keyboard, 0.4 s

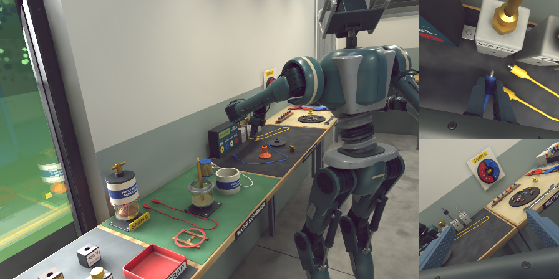R 766 379 1566, -58 7 81, 78 34 52, 110. L 188 521 1620, -28 94 19, 56 0 83, 13. Base. Camera 567, -3 31 95, 100 10 0

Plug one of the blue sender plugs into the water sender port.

L> a9 r1 w4 x13
